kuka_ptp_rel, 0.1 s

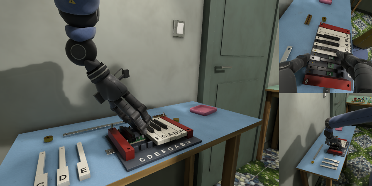R joints 101 -2 114 103 55 36 58, 476 -668 863, -54 -4 -84, -27 95 13, 86, tips 0 -58 177, 15 43 178, -15 58 178. Torso joints 666. Base. Camera 608 -241 1047, -33 -92 -20, -94 34 -1

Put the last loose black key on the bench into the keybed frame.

PTP_REL {A1 -0.14, A2 0.01, A3 0.09, A4 0.01, A5 -0.05, A6 -0.15, A7 0.03}
GRIP(71.1)
